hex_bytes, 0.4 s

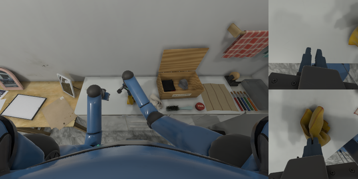R -34 738 421, 3 100 -1, 78 -3 -62, 3. L -217 692 357, 0 95 31, 98 6 -17, 14. Base. Head 0 58. Camera 832, 0 85 53, 100 0 0

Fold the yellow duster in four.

7FA72291C7897E3801F6D800800800800800800DB2800800800800800
